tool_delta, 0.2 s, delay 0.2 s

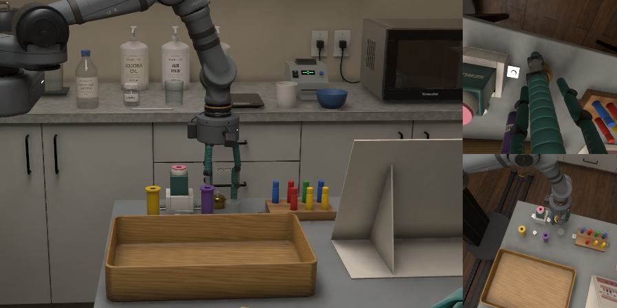R -25 600 1754, 0 100 0, 47 0 88, 62. Camera 629, 0 27 96, 100 -1 0

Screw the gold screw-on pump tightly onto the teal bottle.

R500500511500500500500
